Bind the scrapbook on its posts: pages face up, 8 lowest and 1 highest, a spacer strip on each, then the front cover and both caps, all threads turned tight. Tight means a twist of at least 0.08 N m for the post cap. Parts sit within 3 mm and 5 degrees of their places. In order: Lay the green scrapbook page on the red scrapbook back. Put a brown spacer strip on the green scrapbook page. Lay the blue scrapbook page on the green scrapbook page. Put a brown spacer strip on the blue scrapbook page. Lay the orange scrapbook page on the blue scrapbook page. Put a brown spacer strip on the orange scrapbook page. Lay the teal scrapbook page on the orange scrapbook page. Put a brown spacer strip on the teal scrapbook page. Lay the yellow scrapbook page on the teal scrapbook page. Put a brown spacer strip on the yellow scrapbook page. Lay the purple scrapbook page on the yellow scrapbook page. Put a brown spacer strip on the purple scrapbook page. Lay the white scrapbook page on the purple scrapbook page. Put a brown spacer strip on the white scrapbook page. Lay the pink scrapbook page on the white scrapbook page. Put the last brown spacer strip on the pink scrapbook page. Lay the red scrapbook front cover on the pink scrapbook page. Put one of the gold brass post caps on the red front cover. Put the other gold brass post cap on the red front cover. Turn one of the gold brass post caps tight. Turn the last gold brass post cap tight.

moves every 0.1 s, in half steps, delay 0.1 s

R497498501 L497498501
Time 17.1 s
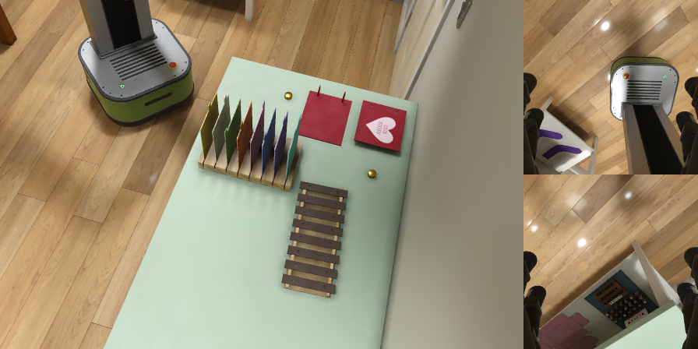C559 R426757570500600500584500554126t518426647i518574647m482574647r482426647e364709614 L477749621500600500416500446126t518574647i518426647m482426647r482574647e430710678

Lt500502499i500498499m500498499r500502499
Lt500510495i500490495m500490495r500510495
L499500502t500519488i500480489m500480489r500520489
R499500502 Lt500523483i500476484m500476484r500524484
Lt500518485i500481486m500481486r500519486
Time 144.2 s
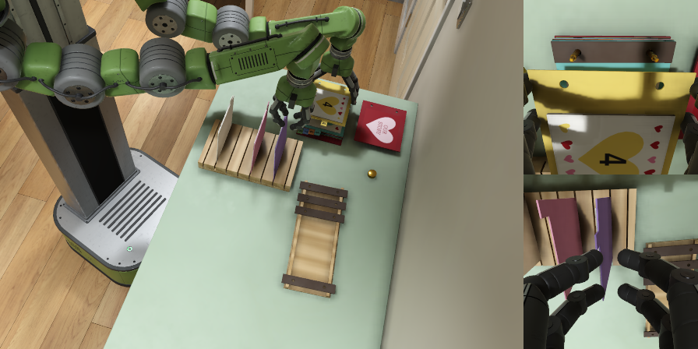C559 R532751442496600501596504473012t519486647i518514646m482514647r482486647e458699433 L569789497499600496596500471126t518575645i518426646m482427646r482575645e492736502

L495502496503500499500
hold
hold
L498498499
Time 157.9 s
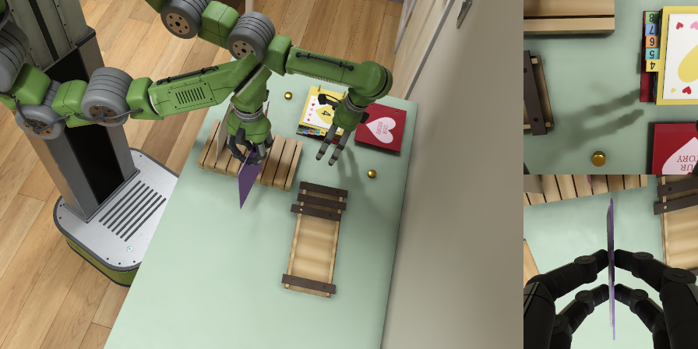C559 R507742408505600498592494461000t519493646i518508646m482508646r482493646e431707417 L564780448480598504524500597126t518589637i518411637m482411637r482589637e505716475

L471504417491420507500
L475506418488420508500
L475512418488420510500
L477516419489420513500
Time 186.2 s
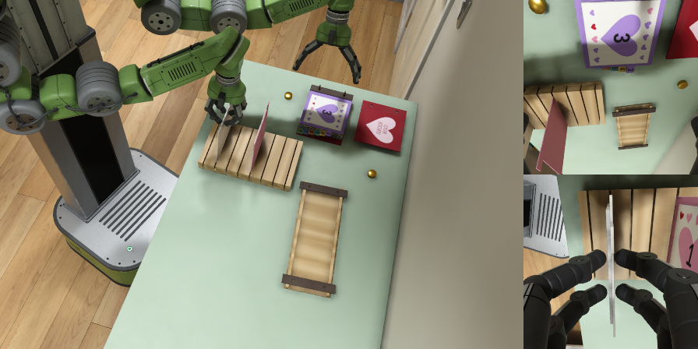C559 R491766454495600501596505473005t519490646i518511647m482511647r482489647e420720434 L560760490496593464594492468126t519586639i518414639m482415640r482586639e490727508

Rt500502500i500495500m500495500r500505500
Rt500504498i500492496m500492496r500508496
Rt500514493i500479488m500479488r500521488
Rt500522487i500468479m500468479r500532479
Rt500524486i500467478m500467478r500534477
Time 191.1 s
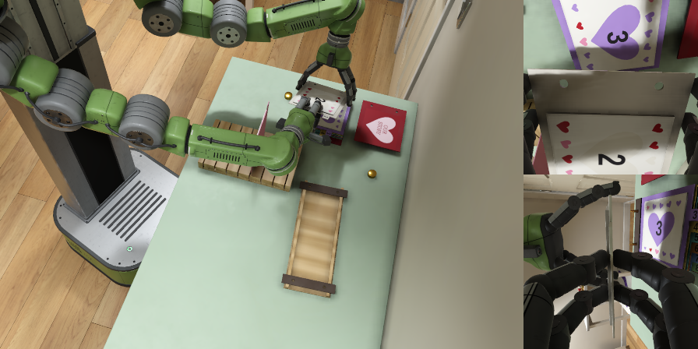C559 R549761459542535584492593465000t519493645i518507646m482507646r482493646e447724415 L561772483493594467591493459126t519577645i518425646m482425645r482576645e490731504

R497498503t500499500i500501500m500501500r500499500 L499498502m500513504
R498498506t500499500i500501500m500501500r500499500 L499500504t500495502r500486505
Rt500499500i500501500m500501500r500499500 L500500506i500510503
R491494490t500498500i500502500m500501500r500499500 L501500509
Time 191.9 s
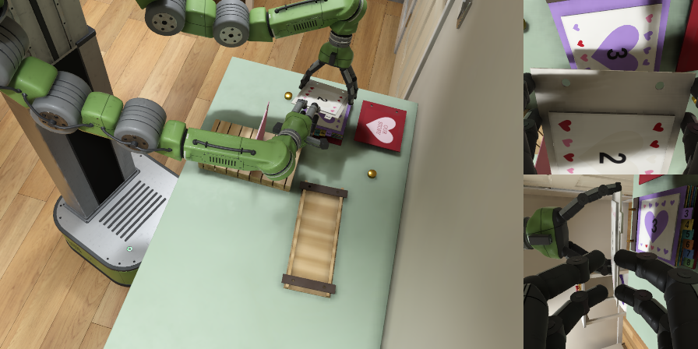C559 R545759452540536584495593462008t519488645i518511646m482511646r482489645e445725413 L564776488493595471591494460126t519576645i518427646m482427646r482576646e492732505

R466482460454456485500t500499501i500502501m500502501 L526576540548480492500
R462478460444448485500i500502501 L519562530541484492500
R456474458440444484500m500502500 L508534518524490494500
R448470455442442483500t500499500i500501500r500499500e521450506 L501510509510496495500e500504496
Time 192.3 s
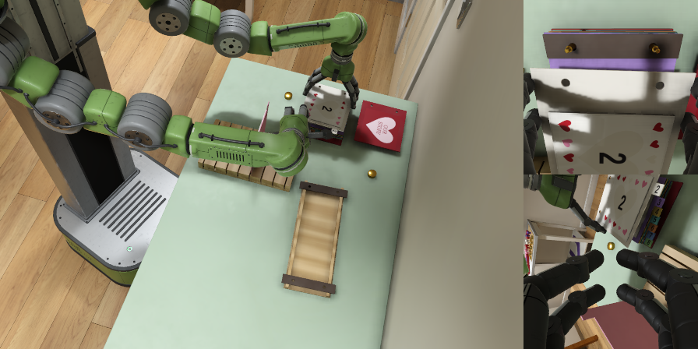C559 R538756443519561577522574436010t519487646i518513647m482513646r482487646e449716409 L569790496499600498595501470126t519576645i518427646m482427646r482576646e493738501

R441468452442440483500t500499501m500501500e511462511 Le500500496
R436470448444438483500e501474515 L496496499
R432474449446436484500e489482519 Le504498500
R429484450445436486500e473486526 Le504500500
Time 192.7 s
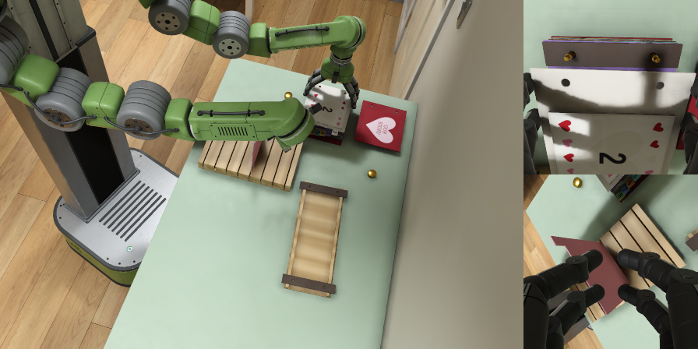C559 R525751431501587550560539431012t519486647i518514647m482514646r482486646e450709412 L569790496500600500596500471126t519576645i518427646m482427646r482576646e492738500

R427492456447438489500e458488533 Le503502499
R428502465450444492500
R433508475453452495500
R454508485468470499500
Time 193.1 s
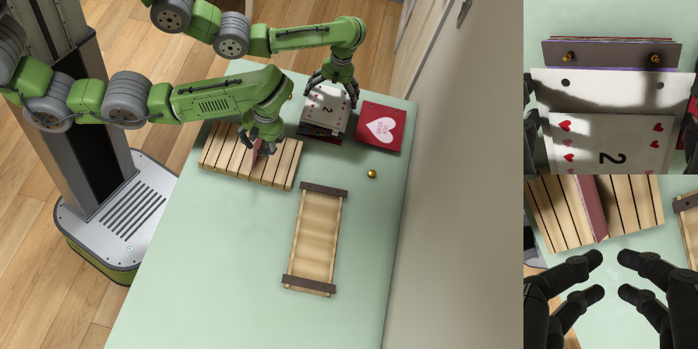C559 R511751421497599513588509454012t519486647i518514647m482514646r482486646e440709418 L569791496500600501596500471126t519576645i518427646m482427646r482576646e492739500

R479504492485486501500
R493504495
R496502499
hold
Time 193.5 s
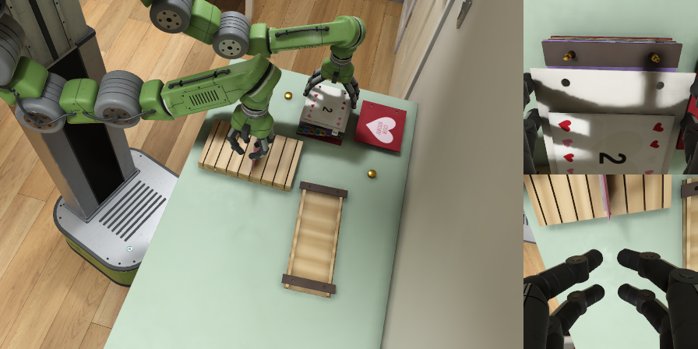C559 R507752419496600501592504462012t519486647i518514647m482514646r482486646e435713421 L569791496500600501596500471126t519576645i518427646m482427646r482576646e492739500

hold
hold
hold
L499496508500498500500e509508503
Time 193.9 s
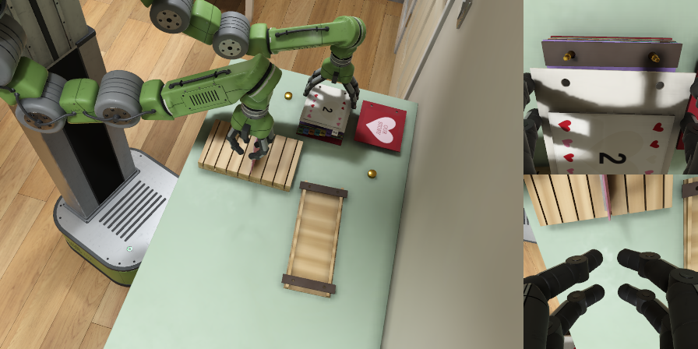C559 R506752419496600501592504462012t519486647i518514647m482514646r482486646e435713421 L569790496500600501596500471126t519576645i518427646m482427646r482576646e492739500

L502498518e511508506
L501500522502498501500e510500508
L501502520
L500510513
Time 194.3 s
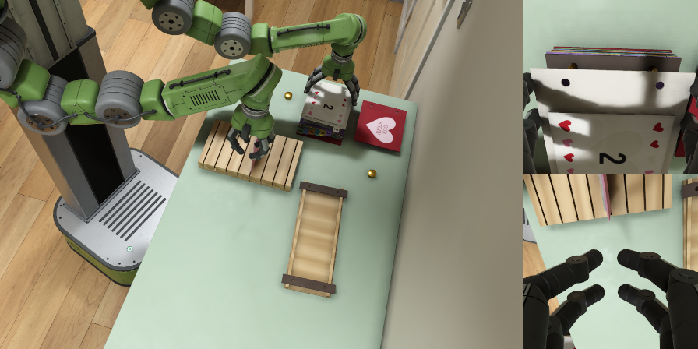C559 R507752419496600502592504462012t519486647i518514647m482514646r482486646e435713421 L570791500499600501596501473126t519576645i518427646m482427646r482576646e493740502

L497514503
L496516499
L496516499t500496501i500507502m500508503r500489504
L498514499t500499501i500502501m500503501r500496502
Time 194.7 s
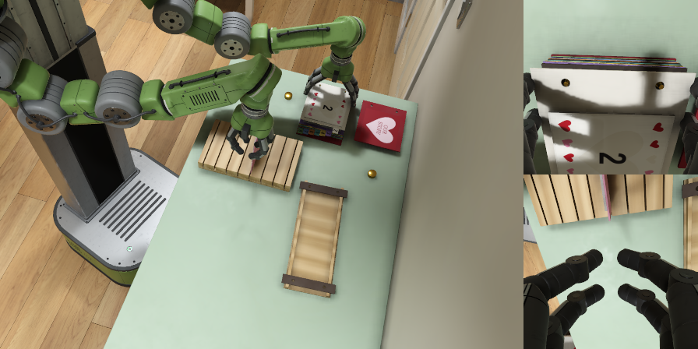C559 R507752419496600502592504462012t519486647i518514647m482514646r482486646e435713421 L570794501500600501596501473126t519576645i518427646m482427646r482576646e493740502

L497508501t500501500i500499500m500499500r500501500
L496502500t500501500i500499500m500499500r500501499
Lt500502500i500499500m500498500r500502499
L496498499t500502499i500498499m500498499r500502498
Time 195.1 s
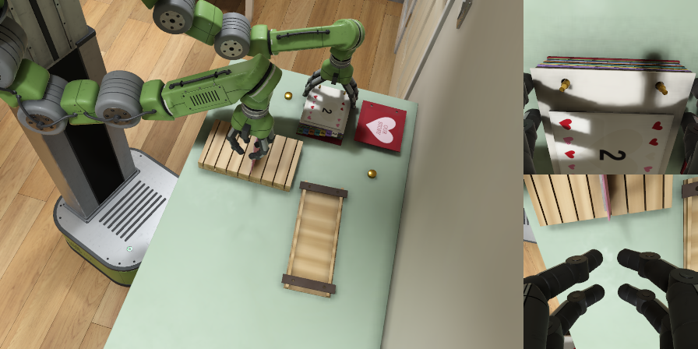C559 R507752419496600502592504462012t519486647i518514647m482514646r482486646e435713421 L570796501500600501596501473126t519577645i518425646m482425646r482577645e493741502

Lt500505497i500495497m500494497r500506496
Lt500509494i500489494m500490494r500511493
Lt500509494i500489493m500489493r500511493
Lr500506496
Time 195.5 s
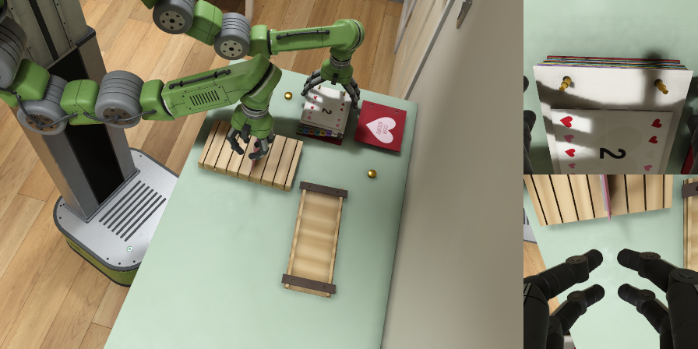C559 R507752419496600502592504462012t519486647i518514647m482514646r482486646e435713421 L570797501500600501596501473126t519585640i518418642m482418642r482585640e493741502

Lt500502498r500501499
hold
hold
L498486499
L497474497500496500500t500497502i500503502m500504502r500497502
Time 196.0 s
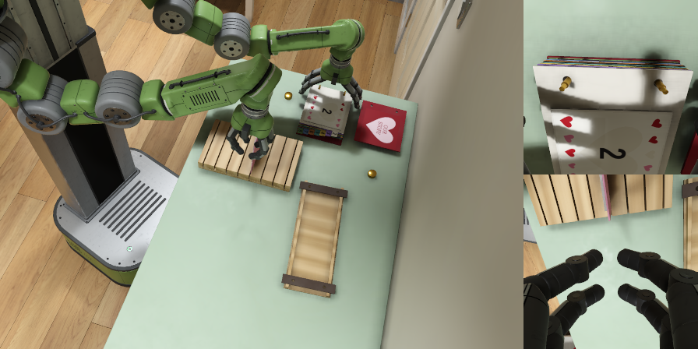C559 R507752419496600502592504462012t519486647i518514647m482514646r482486646e435713421 L570797501500600501596501473126t519588637i518413638m482412638r482588638e493741502

L496462483499484504500t500495504i500505504m500506504r500495504
L494458466497468507500
L492464448494446511500t500496503i500505503m500504503r500495503
L488478434493430514500t500499500m500501500r500497501
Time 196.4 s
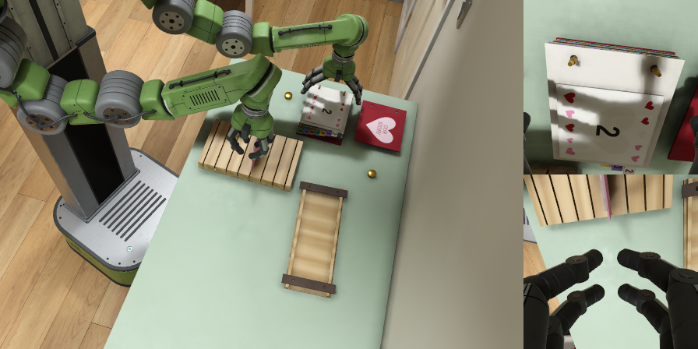C559 R507752420496600501592504462012t519486647i518514647m482514646r482486646e435713421 L569790497497600500599503485126t519584641i518416641m482416641r482584641e495738501

L492484431494422515500t500496502i500509504m500507503r500492504
L493484433494420517500t500499501i500501501m500502501r500498501
L491482437494420517500i500502501m500502501r500499501
L491480437496420518500t500495502i500507503m500507503r500494503
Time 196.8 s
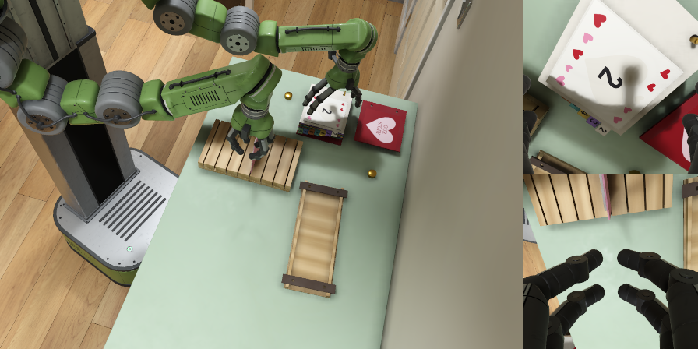C559 R507752419496600502592504462012t519486647i518514647m482514646r482486646e435713421 L568786482488599491591514540126t519581643i518422644m482421643r482578644e498730497

L493480438497420518500t500499500i500501500m500499499r500501500
L495482440499422521500i500497498m500498499
L493486440499422521500i500495498m500496499
L493486440501422522500
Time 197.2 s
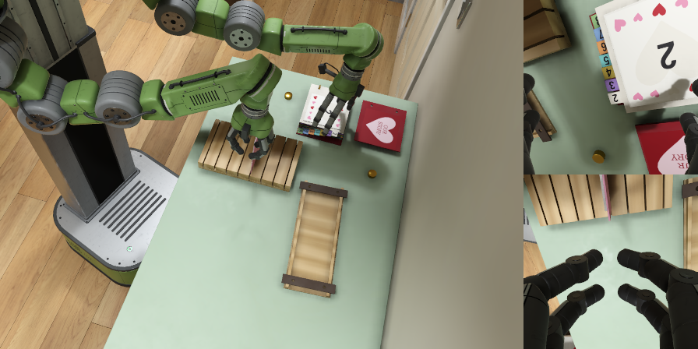C559 R507752419496600501592504462012t519486647i518514647m482514646r482486646e435713421 L567782468483597480550526583126t519579643i518424645m482422643r482578644e501723493

L491490437501422522500
L492492435501422522500
L490498434502422524500t500500501
L489500432501422526500e499496480
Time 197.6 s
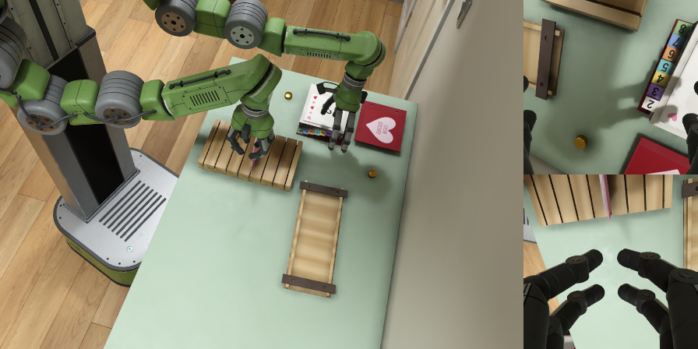C559 R507752419496600502592504462012t519486647i518514647m482514646r482486646e435713421 L566781454482594470490528595126t519580643i518420643m482420643r482579644e502718489

L486508429501422526500e495514479
L484514423499424525500e489516477
L483522419498424527500e488512474
L480528416498424527500e489512472
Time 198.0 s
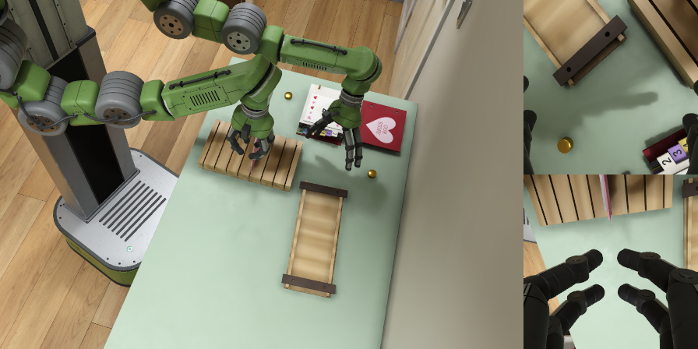C559 R507752419496600501592504462012t519486647i518514647m482514646r482486646e435713421 L564783438484590461434519573126t519580644i518420643m482420643r482579644e500719485

L478536415498430527500
L480536422498438523500
L485526449499460515500
L491512478498480506500
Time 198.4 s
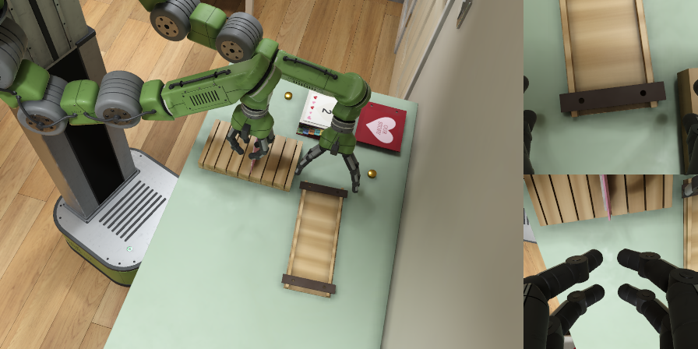C559 R507752419496600502592504462012t519486647i518514647m482514646r482486646e435713421 L561790420488587453404503529126t519580644i518420644m482420643r482579644e497721478

L496502494
hold
hold
L498498499500500500500
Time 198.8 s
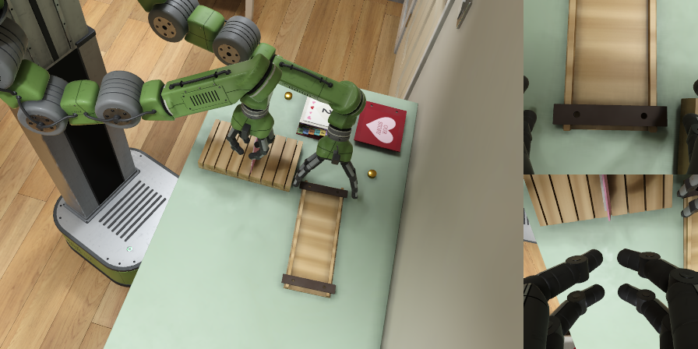C559 R507752420496600501592504462012t519486647i518514647m482514646r482486646e435713421 L560792417490587451402500520126t519580644i518420644m482420643r482579644e496722478

hold
hold
hold
hold
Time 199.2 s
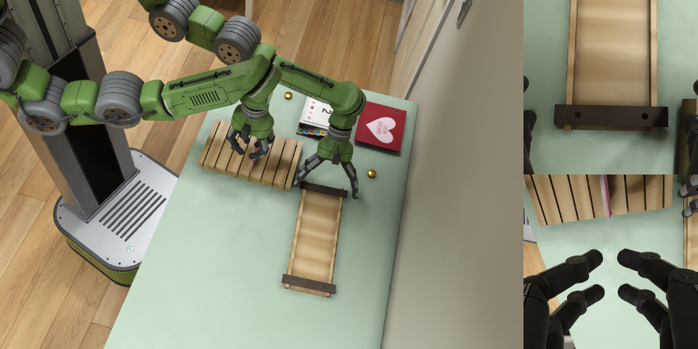C559 R507752419496600502592504462012t519486647i518514647m482514646r482486646e435713421 L560792417490587451402500520126t519580644i518420644m482420643r482579644e496722477

L495496502
hold
L496498500
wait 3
L497508501
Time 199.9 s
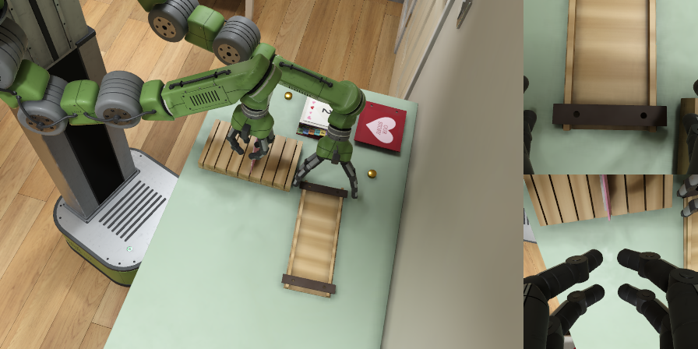C559 R507752419496600502592504462012t519486647i518514647m482514646r482486646e435713421 L560792417490587451402500520126t519580644i518420644m482420643r482579644e496722478

L496520500
L496530499
L496534499t500496502i500503502m500503502r500497502
L497526501t500493503i500505503m500505503r500494503
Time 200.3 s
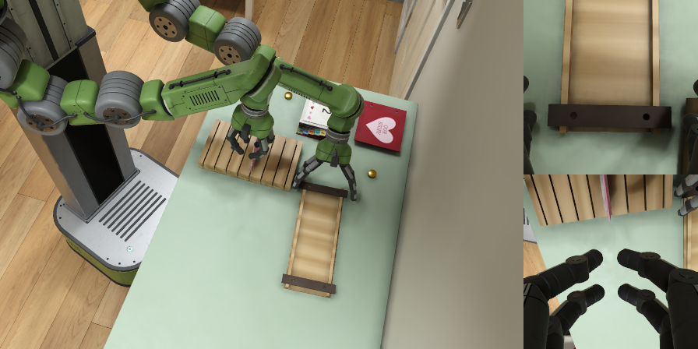C559 R507752419496600502592504462012t519486647i518514647m482514646r482486646e435713421 L560796417490587451402500520126t519580644i518420644m482420643r482579644e497723477

L497514501i500506503m500506503
Li500507502m500506502r500494502
Lm500501500r500499500
Lt500499500
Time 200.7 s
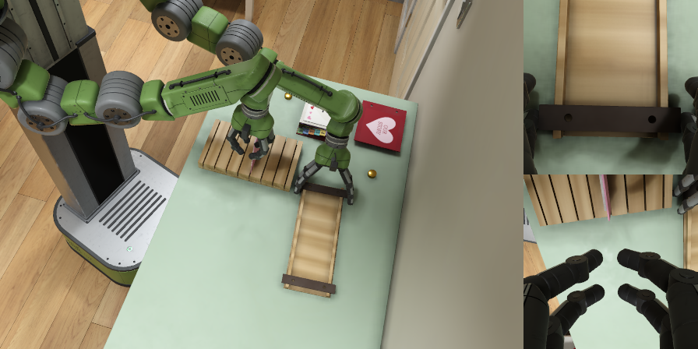C559 R507752419496600502592504462012t519486647i518514647m482514646r482486646e435713421 L560800417490587451402500520126t519574647i518426647m482424646r482576646e498724477

Lt500498500m500499500r500501500
Lt500499500i500504501m500505502r500496502
Lt500496502i500510503m500511504r500489504
L496496500t500493503i500515504m500516505r500484505
L496490500
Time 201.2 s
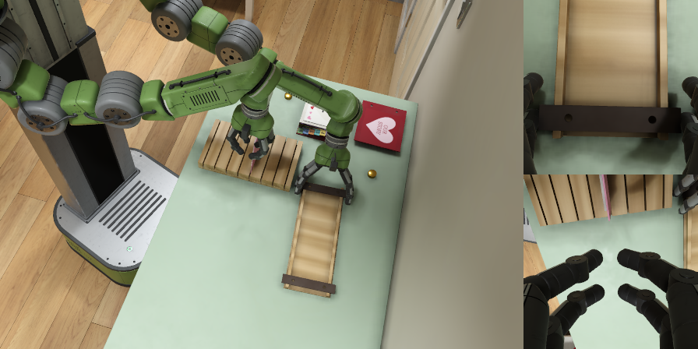C559 R507752419496600502592504462012t519486647i518514647m482514646r482486646e435713421 L560800417490587451402500520122t519571647i518433648m482425646r482576646e498724477

L497478501500502500500
Re503498499 L500456511504514495500t500498500e502500501
L504436523508528490500e508486501
L508432541514548486500i500501500e525462496
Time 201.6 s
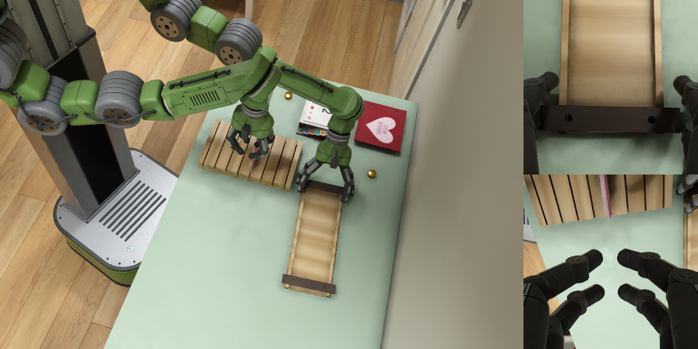C559 R507752419496600502592504462012t519486647i518514647m482514646r482486646e435713421 L560796418489587452403501524104t519564650i518444651m482426646r482574646e497724477

L514434559518566481500t500507497i500485496m500504501r500496501e536446494
Re503500499 L515444569520576482500m500505501r500495501e536452496
L513450575518580485500i500487496m500506501r500494501
L509458580515580489500m500507502
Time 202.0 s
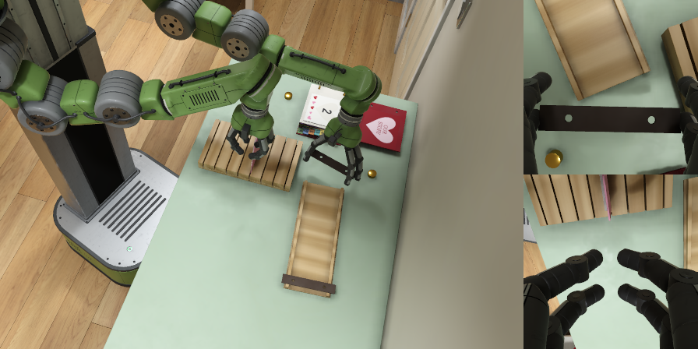C559 R507752419496600502592504462012t519486647i518514647m482514646r482486646e435713421 L563783430483594469424507564118t519569647i518435649m482425645r482575646e502716477

L506462581512582490500m500508502r500492502
L503470582512582492500m500509502
L503476582513582494500m500509503r500491503
L503482582511582498500m500510503r500490503
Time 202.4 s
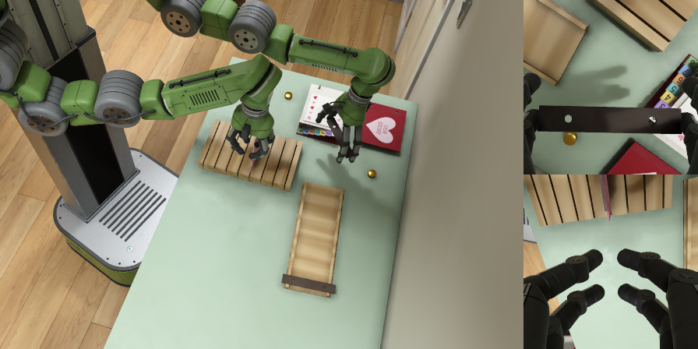C559 R507752419496600502592504462012t519486647i518514647m482514646r482486646e435713421 L566775448479597490475504597126t519571646i518430647m482426645r482574645e505711479

L502488582511582500500m500510504
L502494582510582502500m500511504r500489504
L500498581512582502500r500489504
L500504579512580502500m500512504r500488504
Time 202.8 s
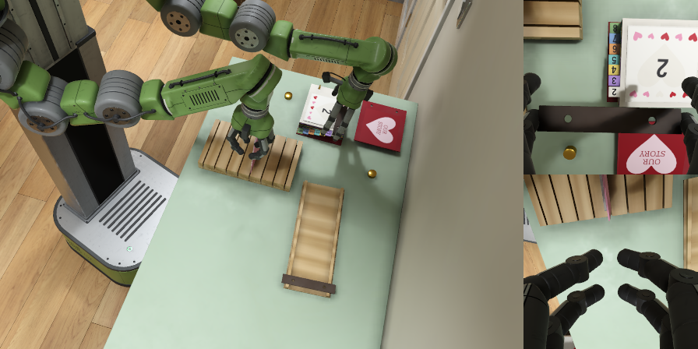C559 R507752419496600502592504462012t519486647i518514647m482514646r482486646e435713421 L567773466480597510536497593126t519571646i518430647m482426645r482574645e505713482

L499510577513580505500m500513504r500487504
L499516572514580507500m500514505r500486505
L500520568516580508500
L502526563518578509500m500515505r500485505
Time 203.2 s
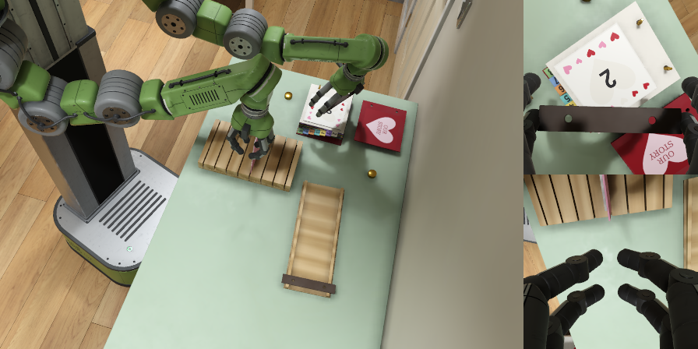C559 R506752419496600502592504462012t519486647i518514647m482514646r482486646e435713421 L568775484489595529583493555126t518571646i518430647m482426645r482574645e501725486

L502532558520578510500r500484505
L501538556521576508500m500516505
L503540550521572508500m500517505r500483505
L502530535515552506500r500482505
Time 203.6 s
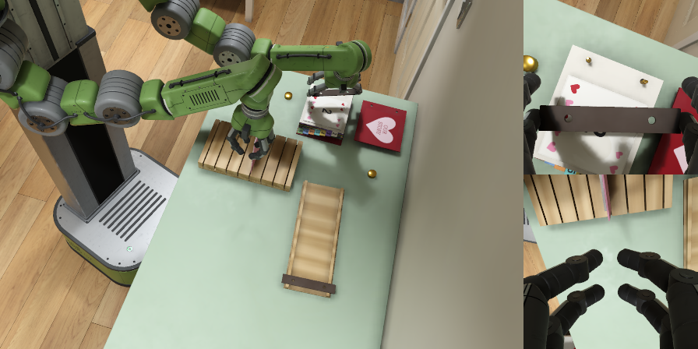C559 R507752419496600502592504462012t519486647i518514647m482514646r482486646e435713421 L570782498504590544600496499126t519571646i518430647m482426646r482574646e493740489

L501518520507532503500m500518505
L499508508504514500500m500519505r500481505
L497502501503504499500
Lm500520505r500480505
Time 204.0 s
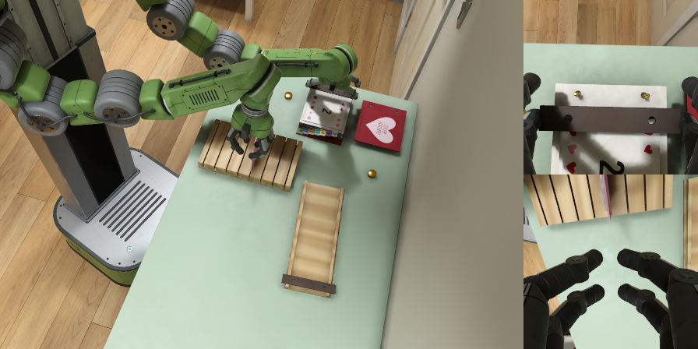C559 R507752420496600502592504462012t519486647i518514647m482514646r482486646e435713421 L571787503514587548596500472126t519571646i518430647m482426646r482574646e488746491

hold
Lm500521505r500479505
Lr500478505
L498498499m500522505
Lm500523505r500477505
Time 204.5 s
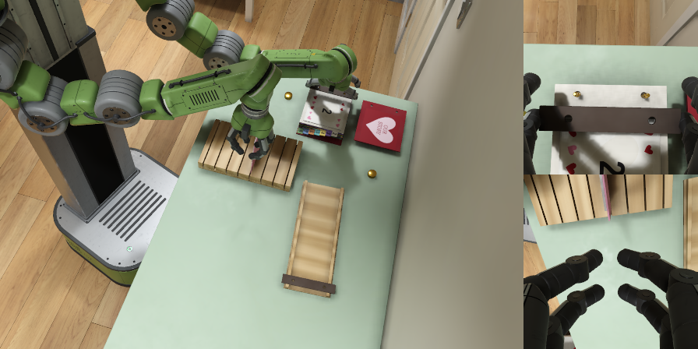C559 R507752419496600502592504462012t519486647i518514647m482514646r482486646e435713421 L571787503514586548596500472126t519571646i518430647m482426646r482573646e488746491

hold
Lm500524505
L498496499r500476505
Lm500525506
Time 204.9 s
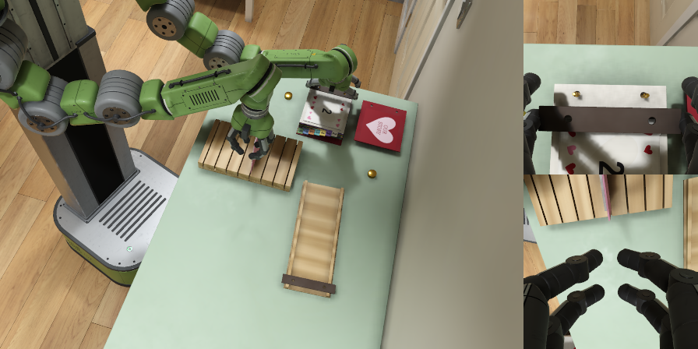C559 R507752419496600502592504462012t519486647i518514647m482514646r482486646e435713421 L571787503514586548596500472126t519571646i518430647m482427645r482573645e488746491

L499498504m500525506r500475506
L501498513m500526506r500474506
L506500524
L507502528498500499500m500527506r500473506
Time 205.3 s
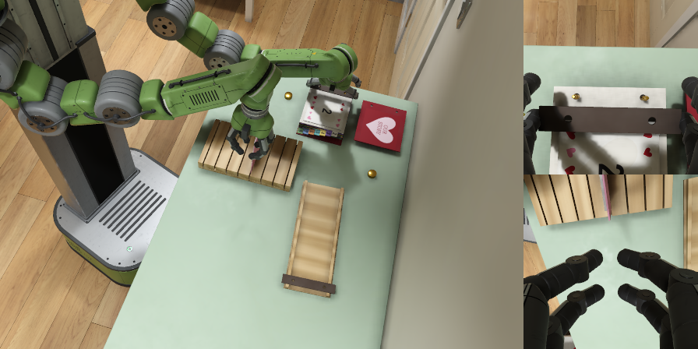C559 R507752419496600502592504462012t519486647i518514647m482514646r482486646e435713421 L571787504514586548596500472126t519571646i518430647m482427645r482573645e488746491

L504508523
L502512511m500528506r500472506
L499516504
L496518500m500529506r500471506
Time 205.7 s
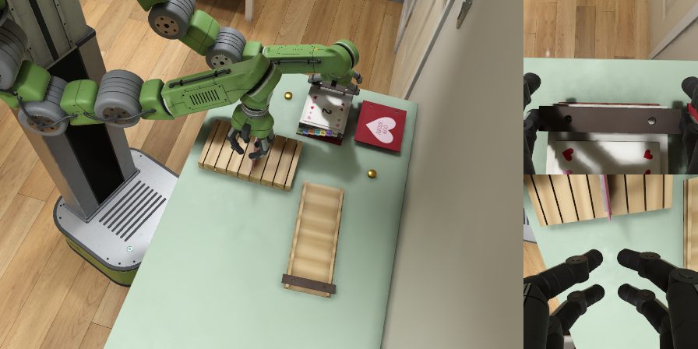C559 R507752420496600501592504462012t519486647i518514647m482514646r482486646e435713421 L573789509514587547596500472126t519571646i518430647m482427645r482573645e489746493

L496516499t500505499i500494499m500523507r500477507
L498512499t500511495i500488495m500516505r500484505
L498506499t500515492i500484492m500507502r500493502
Lt500512493m500505501r500497501
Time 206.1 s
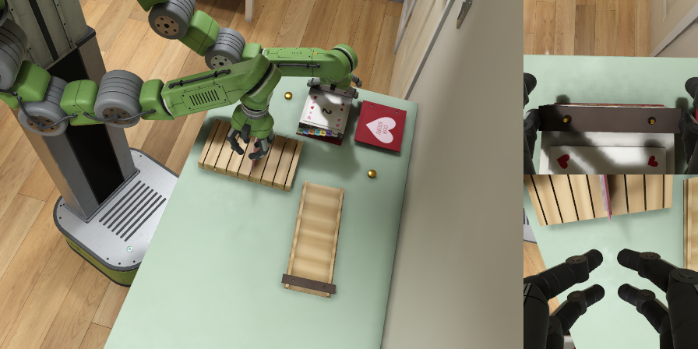C559 R507752419496600502592504462012t519486647i518514647m482514646r482486646e435713421 L573793509514587547596500472126t519576645i518424645m482426646r482573646e488747494

Li500493495m500502500r500499499
Lm500500498r500502498
Lm500498498r500504497
Lm500495498r500506497
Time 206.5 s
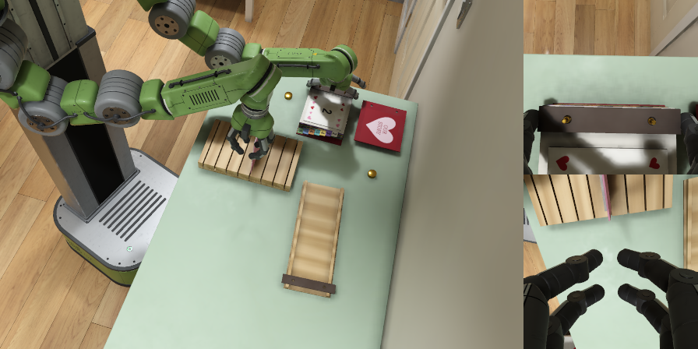C559 R507752419496600502592504462012t519486647i518514647m482514646r482486646e435713421 L573794509514587547596500472126t519588638i518413638m482424644r482575644e488747494

Lm500493497r500509496
Lm500491496r500509496
R497498501 Lm500492496r500507496
R502492518500498500500 L497490501
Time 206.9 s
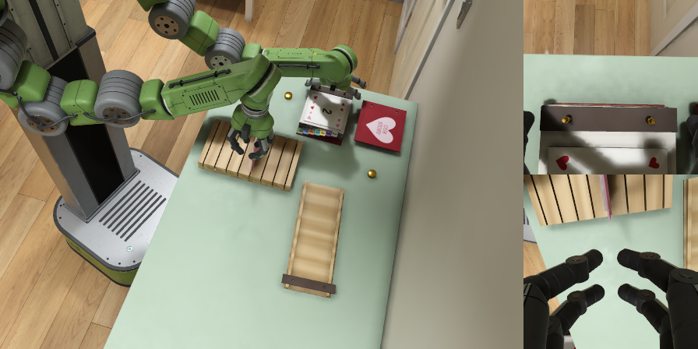C559 R507752419496600502592504462012t519486647i518514647m482514646r482486646e435713421 L573794509514587547596500472126t519588638i518412638m482418641r482584640e488747494

R510484542500494500500 L496480499t500498501i500502501m500499500r500501500
R521482574501490498500e520468531 L489458489492504505500r500499501e503494499
R531488599501488498500 L477438475477508511500e509484505
R529498600501488498500 L457436456459516519500
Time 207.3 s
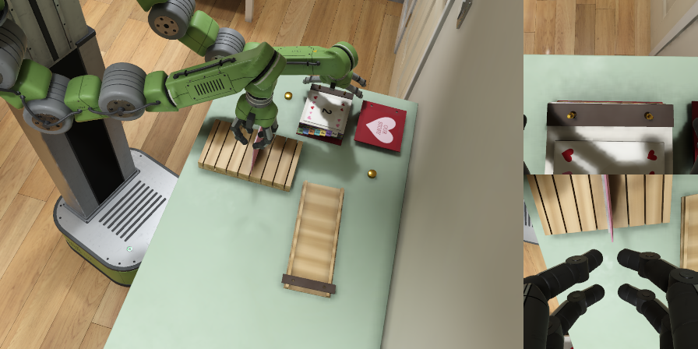C559 R510750429496600502594504466012t519486647i518514647m482514646r482486646e438709425 L572789508514588545596500470126t519587639i518413638m482413639r482587639e488746494

R522510585501490498500 L436446436442522525500
R513512552501494498500 L429454422435524527500
R504504518 L434460414434520522500
L450470424449512517500
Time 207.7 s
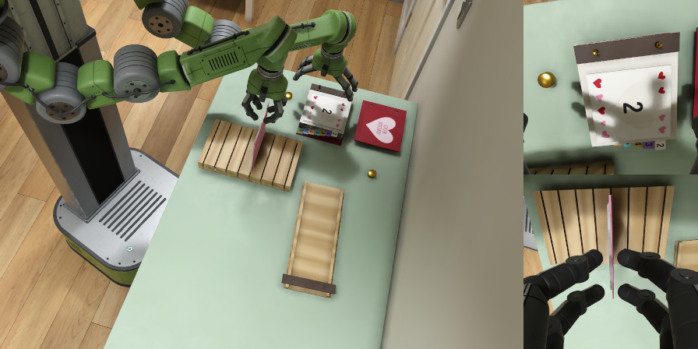C559 R515751446496600501596504473012t519486647i518514647m482514646r482486646e443706434 L561778494503600507590500456126t519586639i518414639m482414639r482586639e486742498

L470478444470504512500
L486488469485500507500
Le495454502
Le495458502
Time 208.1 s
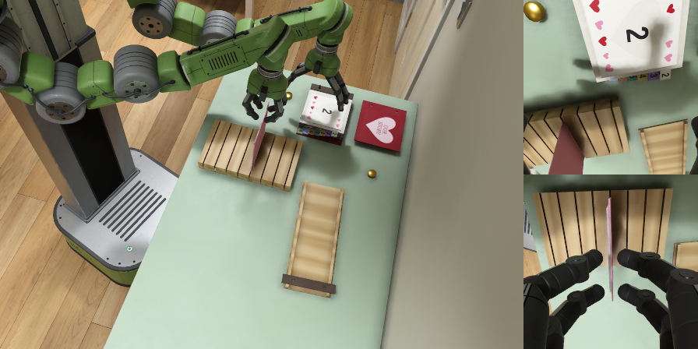C559 R515751446496600501596504473012t519486647i518514647m482514646r482486646e443707434 L553773481495598482588496452126t519586639i518414639m482414639r482586639e484737499

Le495458502
L496496499
hold
hold
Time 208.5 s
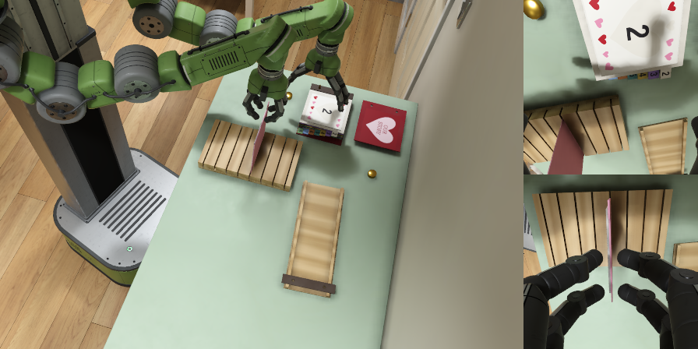C559 R515751447496600501596504473012t519486647i518514647m482514646r482486646e443707434 L554773481494598481588496452126t519586639i518414639m482414639r482586639e484737499

R496508500
R493520502
R491536501
R492546499
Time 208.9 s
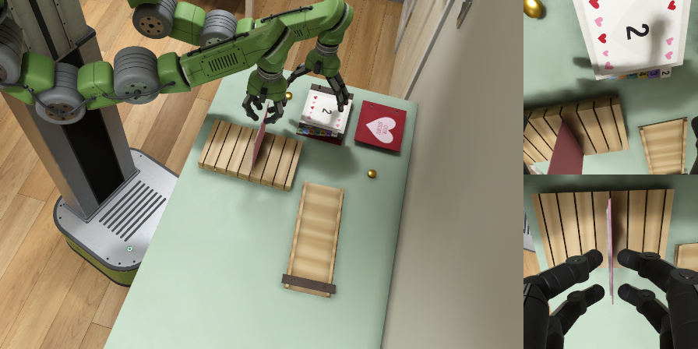C559 R515753447496600501596504473012t519486647i518514647m482514646r482486646e443708434 L554773481494598481588496452126t519586639i518414639m482414639r482586639e484737499

R494546500
R496542499
R496530499
R496518500
